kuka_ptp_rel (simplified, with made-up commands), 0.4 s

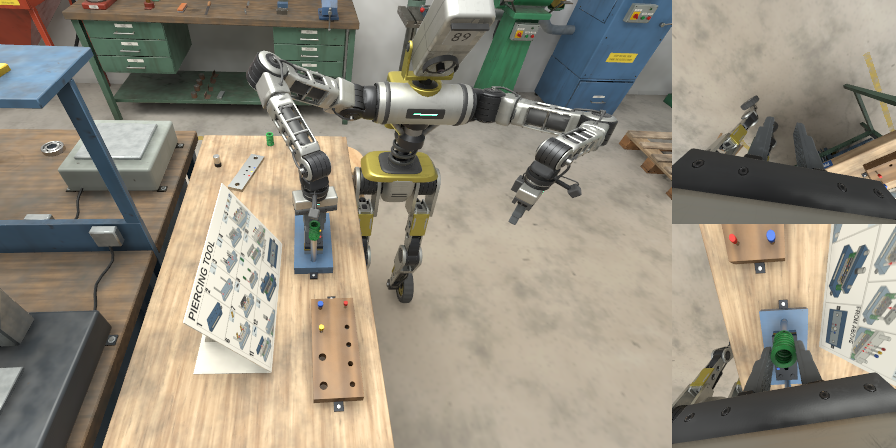R joints -35 125 22 110 113 -65 21, 401 -340 187, 0 0 -100, 19 -98 0, 30. L joints 102 52 -89 108 99 -97 101, 419 219 244, 0 1 -100, 70 -71 0, 29. Torso joints 481. Base. Camera 1083 -356 921, -68 8 -73, 5 100 5

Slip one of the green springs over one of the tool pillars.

R: PTP_REL {A1 -1.06, A2 0.10, A3 -0.16, A4 -0.04, A5 -0.55, A6 1.07, A7 0.19}
R: GRIP(20.4)
